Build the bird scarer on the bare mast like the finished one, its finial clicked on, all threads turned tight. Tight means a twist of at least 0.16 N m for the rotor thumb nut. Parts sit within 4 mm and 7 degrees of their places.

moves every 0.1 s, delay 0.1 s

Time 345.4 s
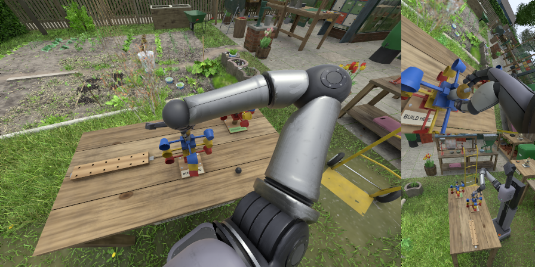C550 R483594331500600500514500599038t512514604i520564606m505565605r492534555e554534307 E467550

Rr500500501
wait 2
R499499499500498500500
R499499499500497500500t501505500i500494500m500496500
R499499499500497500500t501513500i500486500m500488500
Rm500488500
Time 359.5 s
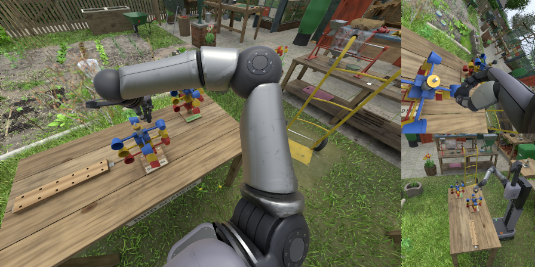C550 R443579340502600500500500600020t513522604i520553606m505556605r492536547e517527308 E467550

R487500499
hold
hold
hold
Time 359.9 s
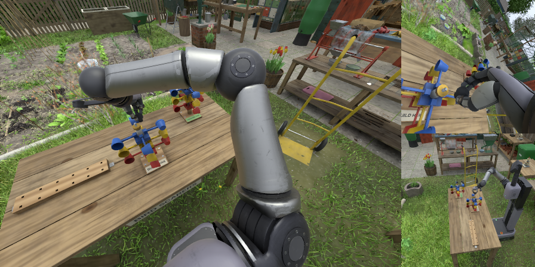C550 R438579340501600500498500600020t513522604i520553606m505556605r492536547e514527308 E467550

R494500498501500501500
R489501497500500502500
R484503497500500503500
R482504497500500504500
R486506498
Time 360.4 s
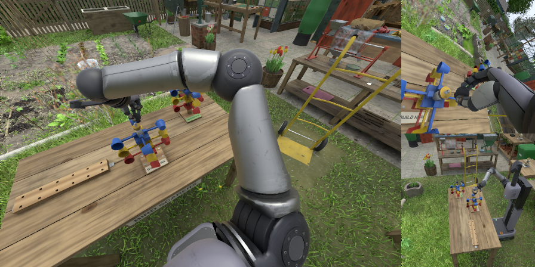C550 R435580340499600500498500600020t513522604i520553606m505556605r492536547e511528307 E467550

R491508498
R496509498
R499508499
hold
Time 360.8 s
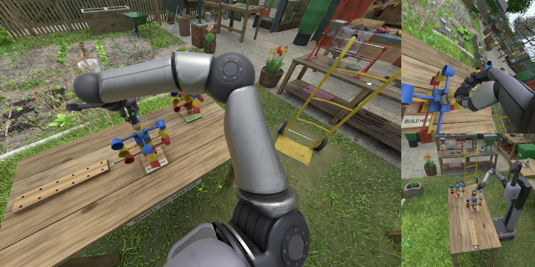C550 R432583339497600501498499600020t513522604i520553606m505556605r492536547e509529308 E467550

hold
hold
R500500499
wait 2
R500506499
